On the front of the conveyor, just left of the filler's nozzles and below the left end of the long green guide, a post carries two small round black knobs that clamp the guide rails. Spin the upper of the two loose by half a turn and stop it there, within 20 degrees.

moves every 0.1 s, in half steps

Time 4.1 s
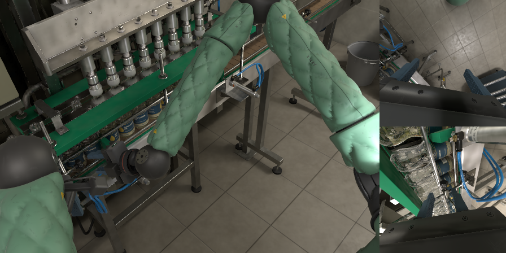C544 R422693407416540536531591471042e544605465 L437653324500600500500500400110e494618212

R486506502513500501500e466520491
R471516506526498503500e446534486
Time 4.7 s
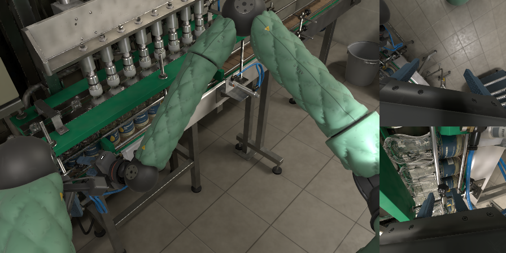C544 R411699410414528544529596496042e533613462 L437653324500600500500500400110e494618212

R482502509511500503500e472520487
R489498505e478512487
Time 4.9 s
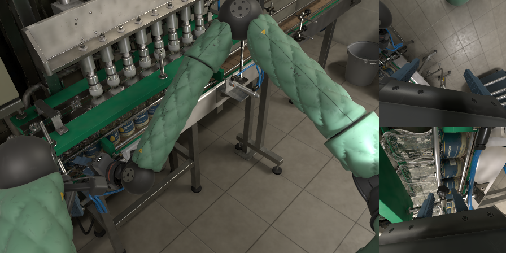C544 R409700411414525545528596500042e531614461 L437653324500600500500500400110e494618212

R494498502
hold
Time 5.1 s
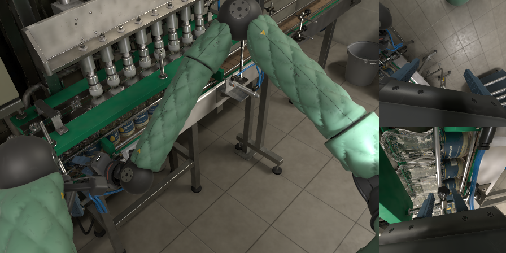C544 R408700411414525545528596500042e530615460 L437653324500600500500500400110e494618212

hold
L502498499
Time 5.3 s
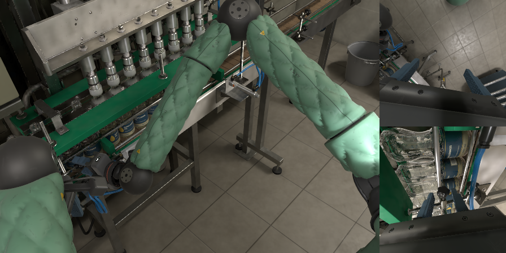C544 R408700411414525545528596500042e530615460 L437653324500600500500500400110e494618212

hold
R501498498
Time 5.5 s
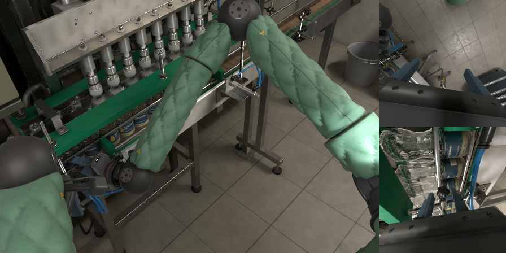C544 R408700411414525545528596500042e530615460 L437653324500600500500500400110e494618212

R501500498500498500460
R501498498500498500460
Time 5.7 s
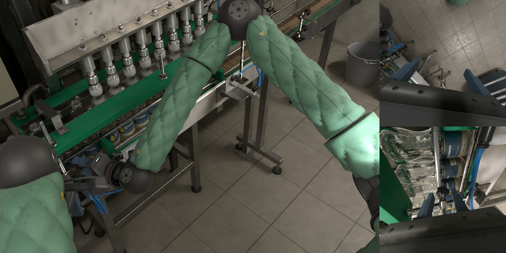C544 R408700411414525544528596501042e530615460 L437653324500600500500500400110e494618212

R502496499500500500460
R501496498500500500490
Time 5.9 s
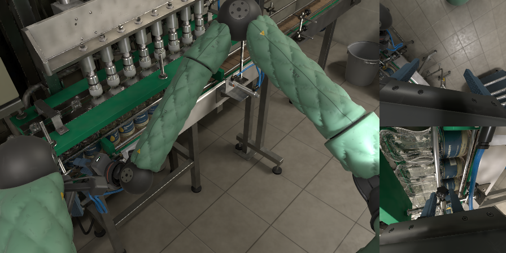C544 R408700411414525544528596500031e530615461 L437653324500600500500500400110e494618212

R501496498502500499490
R495498504502500499490
R488502510
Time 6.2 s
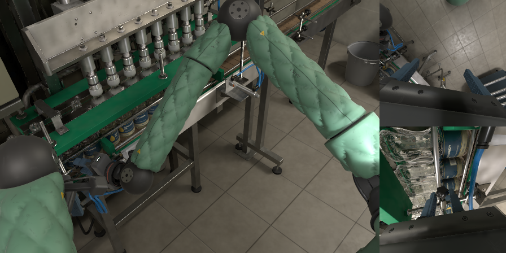C544 R408700411414524544527596500031e530615461 L437653324500600500500500400110e494618212

R485502513
R481504514
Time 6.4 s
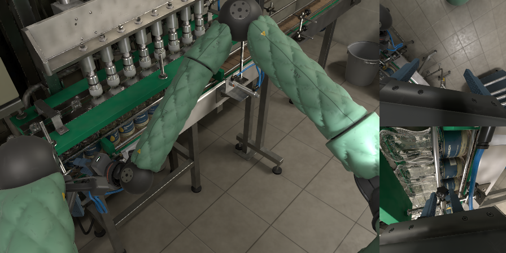C544 R408700411414525544528596500031e530616461 L437652323500600500500500400110e494618212

R481504514
R479504514499502496500
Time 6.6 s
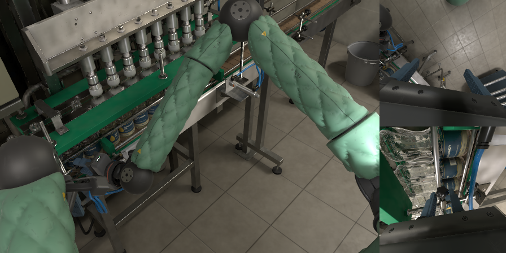C544 R408700411414525544528596500031e530616461 L437653324500600500500500400110e494618213

R481508515482502478500e504506507 L499500498
R481510516462502459500e521508523
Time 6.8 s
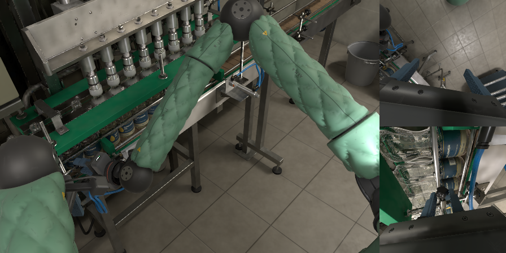C544 R408700411414530542532595496031e532616462 L437653324500600500500500400110e493618213

R483514515452504447500e522500519
R489510511461504457500 L498500501
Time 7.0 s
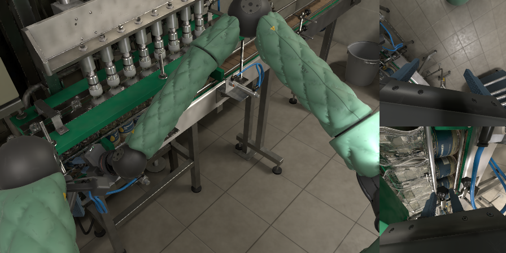C544 R408700411422552535548585480031e536615466 L438652323500600500500500400110e493618213

R495502504
R497500503
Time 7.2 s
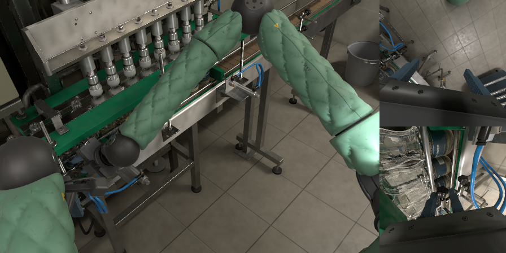C544 R408700411426560531554580474030e538614466 L437653324500600500500500400110e493619213

R498500501498502494500
hold
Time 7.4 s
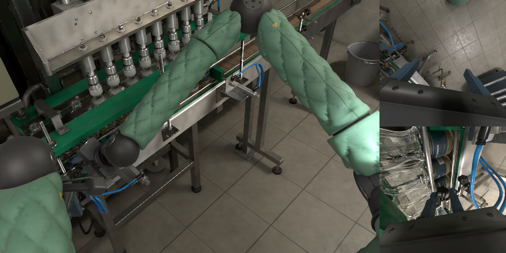C544 R408700411426560531554580474030e538614467 L436653324500600500500500400110e493618213

R497500503
R497500503499502496510
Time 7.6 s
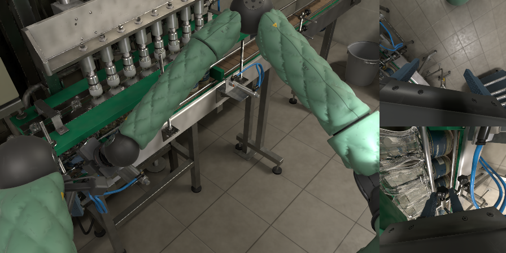C544 R408700411426560531554580474030e538614467 L437653324500600500500500400110e494618212

R499500502499502496508 L501496498
R498498501
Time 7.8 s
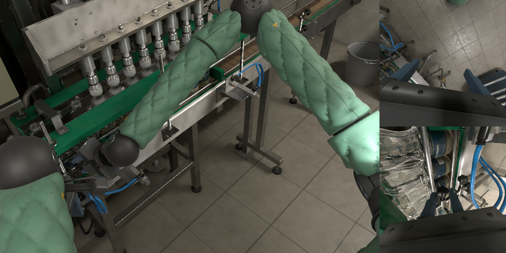C544 R408700411426560531554580474034e539614467 L437653324500600500500500400110e494618212

R500498500507498504500
R504494499519492517500
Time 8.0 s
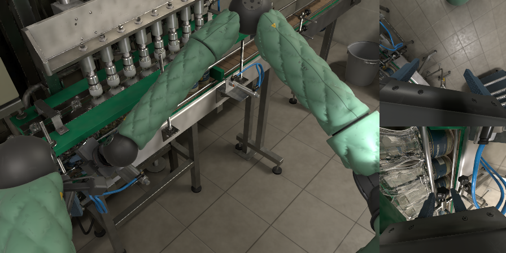C544 R407700411427560531555580474038e538614466 L437653324500600500500500400110e494618212

R508494498528490526500
R505496496529488529500
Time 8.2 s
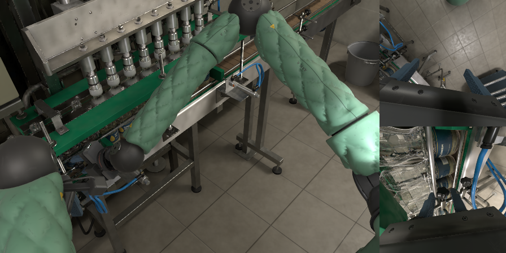C544 R407700412420549534547587486038e538615467 L437653324500600500500500400110e494618212

R503498495531488529500
R501498498531488529500
